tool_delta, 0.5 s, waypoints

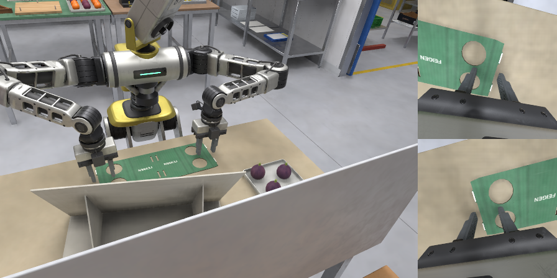R -278 690 690, 6 100 3, 90 -7 42, 47. L 40 689 840, -6 100 -3, 91 7 42, 46. Base. Camera 712, 4 61 79, 100 -7 0

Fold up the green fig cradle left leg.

R500499512500499500500 L500501512500500499499 B500500500
